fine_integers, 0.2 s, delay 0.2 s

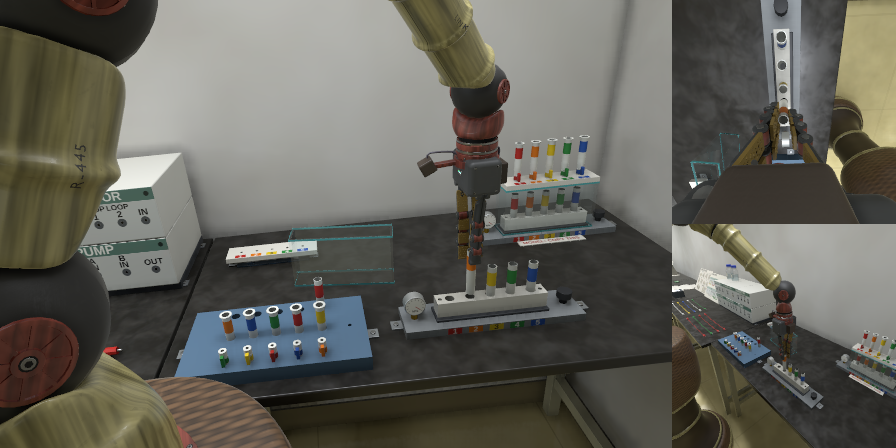R 308 -579 948, 1 -1 -100, -96 28 -1, 14. Base. Camera -278 -142 1352, 86 -28 -43, -35 -93 -9
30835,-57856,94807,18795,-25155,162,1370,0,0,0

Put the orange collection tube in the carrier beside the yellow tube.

30892,-57878,93925,18795,-25163,166,683,-10,-16,-1
